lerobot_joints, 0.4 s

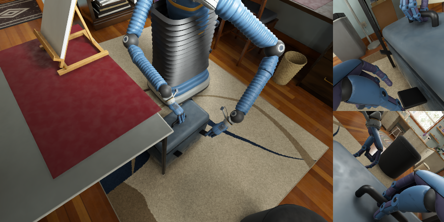R joints 56 -10 -93 75 51 -35 -11, 416 491 356, -1 21 -98, -7 97 21, 6, tips 14 26 145, 22 47 143, 6 45 143, -11 50 139. L joints -39 40 24 96 105 -28 -45, 273 660 276, 11 -33 -94, -99 -10 -8, 38, tips 15 -4 144, 15 -78 142, 7 -36 77, -9 -32 70. Torso joints 166. Camera 937 992 1462, -36 -45 -81, -80 60 3
{"right_j1.pos": 56.3, "right_j2.pos": -9.6, "right_j3.pos": -92.8, "right_j4.pos": 74.8, "right_j5.pos": 51.1, "right_j6.pos": -35.0, "right_j7.pos": -10.5, "right_grip.pos": 5, "right_thumb_x.pos": 14.0, "right_thumb_y.pos": 25.7, "right_thumb_z.pos": 145.3, "right_index_x.pos": 21.8, "right_index_y.pos": 47.3, "right_index_z.pos": 142.7, "right_middle_x.pos": 5.9, "right_middle_y.pos": 45.4, "right_middle_z.pos": 142.5, "right_ring_x.pos": -10.9, "right_ring_y.pos": 50.3, "right_ring_z.pos": 138.5, "left_j1.pos": -38.6, "left_j2.pos": 40.2, "left_j3.pos": 23.6, "left_j4.pos": 96.2, "left_j5.pos": 105.3, "left_j6.pos": -28.4, "left_j7.pos": -45.3, "left_grip.pos": 32, "left_thumb_x.pos": 15.0, "left_thumb_y.pos": -4.3, "left_thumb_z.pos": 143.6, "left_index_x.pos": 15.5, "left_index_y.pos": -78.2, "left_index_z.pos": 142.0, "left_middle_x.pos": 6.6, "left_middle_y.pos": -35.5, "left_middle_z.pos": 76.8, "left_ring_x.pos": -8.9, "left_ring_y.pos": -31.6, "left_ring_z.pos": 70.1, "t1.pos": 166.2}

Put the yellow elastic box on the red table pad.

{"right_j1.pos": 56.2, "right_j2.pos": -9.9, "right_j3.pos": -92.7, "right_j4.pos": 74.7, "right_j5.pos": 50.5, "right_j6.pos": -35.1, "right_j7.pos": -10.1, "right_grip.pos": 0, "right_thumb_x.pos": 17.0, "right_thumb_y.pos": 50.7, "right_thumb_z.pos": 142.5, "right_index_x.pos": 19.3, "right_index_y.pos": 31.9, "right_index_z.pos": 134.4, "right_middle_x.pos": 5.8, "right_middle_y.pos": 43.2, "right_middle_z.pos": 141.4, "right_ring_x.pos": -10.1, "right_ring_y.pos": 41.9, "right_ring_z.pos": 134.3, "left_j1.pos": -39.3, "left_j2.pos": 39.0, "left_j3.pos": 31.9, "left_j4.pos": 93.1, "left_j5.pos": 119.7, "left_j6.pos": -44.9, "left_j7.pos": -47.7, "left_grip.pos": 32, "left_thumb_x.pos": 14.7, "left_thumb_y.pos": -4.6, "left_thumb_z.pos": 143.7, "left_index_x.pos": 15.4, "left_index_y.pos": -77.6, "left_index_z.pos": 142.0, "left_middle_x.pos": 6.5, "left_middle_y.pos": -34.7, "left_middle_z.pos": 79.9, "left_ring_x.pos": -8.9, "left_ring_y.pos": -31.6, "left_ring_z.pos": 70.5, "t1.pos": 166.0}
